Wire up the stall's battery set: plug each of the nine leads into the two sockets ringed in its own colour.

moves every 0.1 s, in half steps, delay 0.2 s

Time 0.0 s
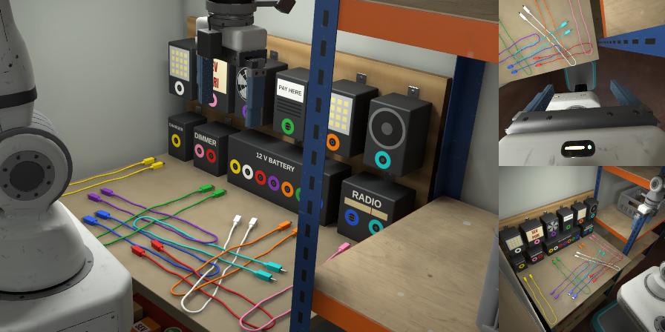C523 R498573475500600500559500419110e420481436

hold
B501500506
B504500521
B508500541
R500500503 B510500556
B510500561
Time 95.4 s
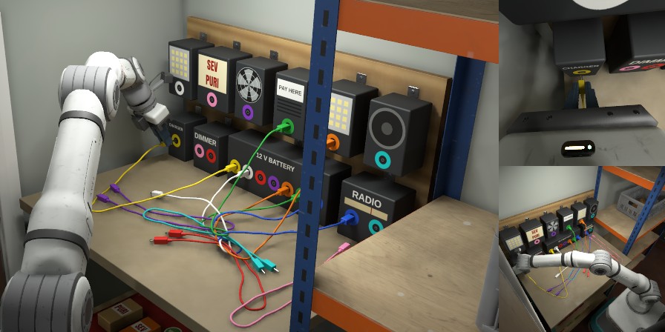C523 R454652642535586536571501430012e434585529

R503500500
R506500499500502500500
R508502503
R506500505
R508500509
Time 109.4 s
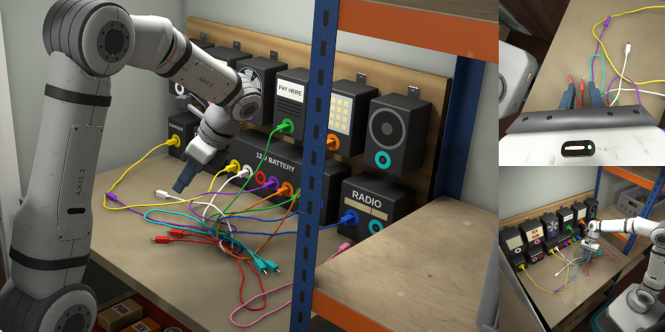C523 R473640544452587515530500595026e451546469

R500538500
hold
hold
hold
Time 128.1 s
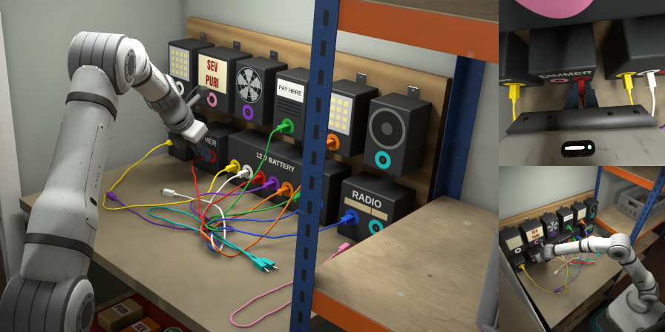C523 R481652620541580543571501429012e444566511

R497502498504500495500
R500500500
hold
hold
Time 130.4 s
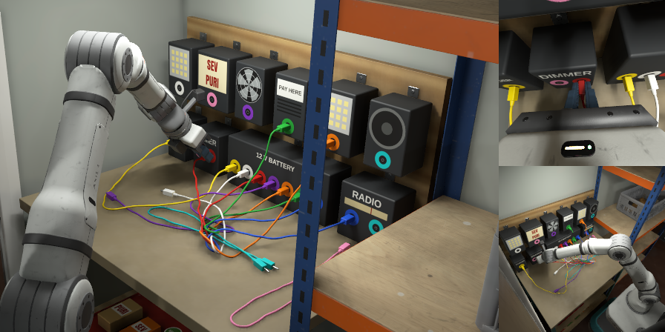C523 R482652621546575548571501429012e443566511

hold
hold
R497496498
R485478486
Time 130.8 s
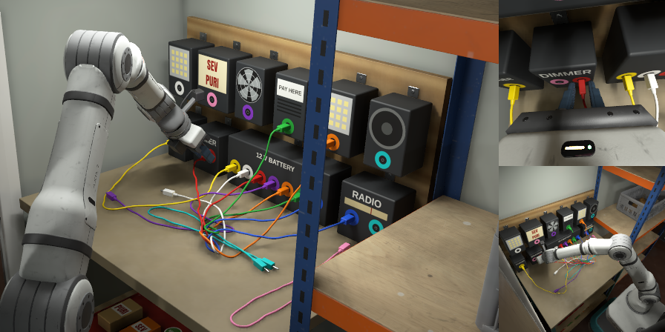C523 R482652621546575548571501429026e443566511

R472456471
R451434448
R439426429
R433418419
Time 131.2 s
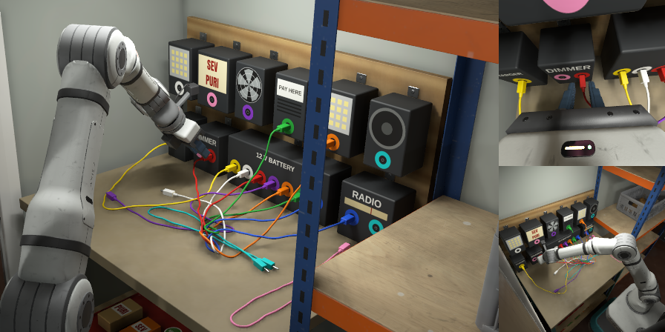C523 R478647617546574548571501429026e442563507

R438414416497500500500
R457418407
R480424397496500502500
R519442389495498504500
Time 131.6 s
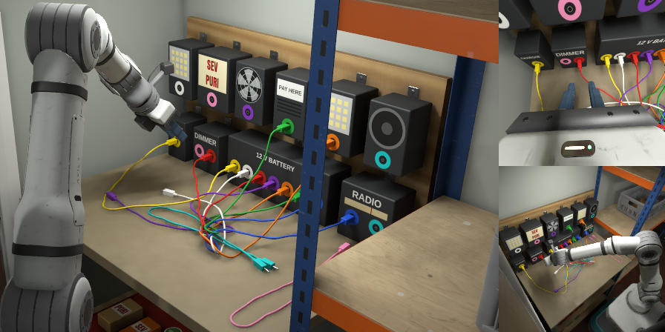C523 R465630600546575548571501430026e436552489

R552462389494496505500
R578482391494496505500
R587492395494498505500
R593498400494498505500
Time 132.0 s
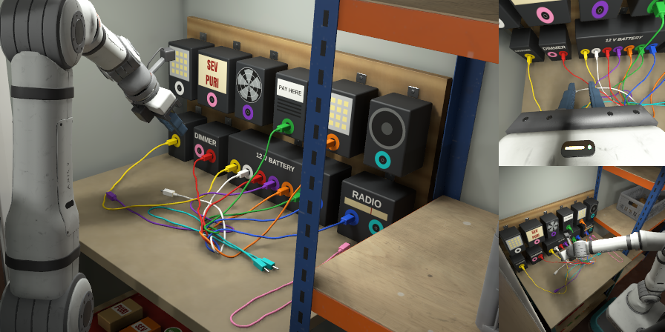C523 R470619578543577547572501431026e436544466

R595500404494496505500
R595500404495496504500
R594500403495496504500
R595502401494496505500
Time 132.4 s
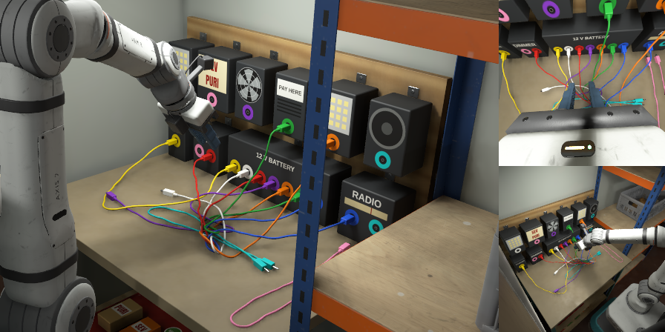C523 R489619558539580545574501433026e436542450

R596502402492496504500
R598504406492498504500
R600506410493498502500
R606516420495496504500
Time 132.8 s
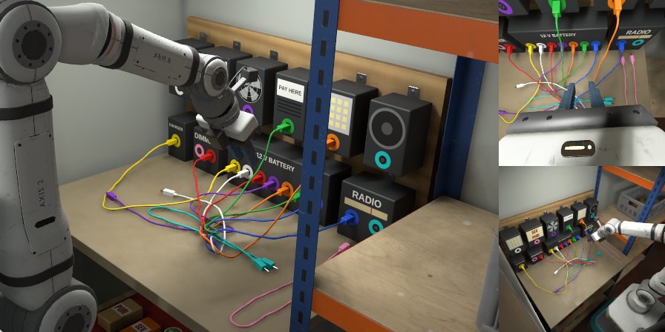C523 R509619538535583543576501435026e432542444

R611528433495496504500
R615546464495498504500
R612562497
R601578532496500502500
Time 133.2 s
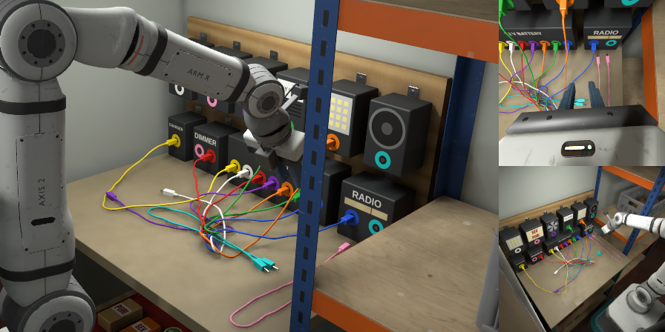C523 R531623522532585541578501437026e437542448

R585586550
R564592551
R545594539
R525584524
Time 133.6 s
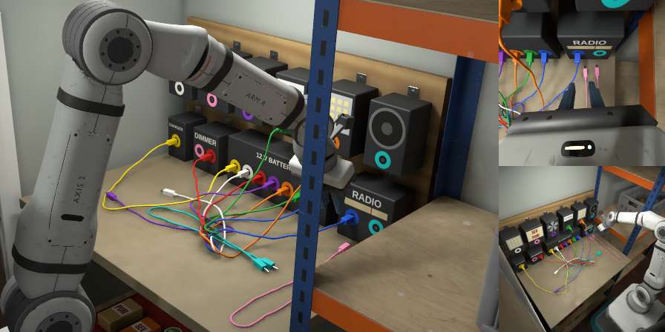C523 R550639529531587539578501438026e458546461

R510566513
R502536504
R499514502
hold
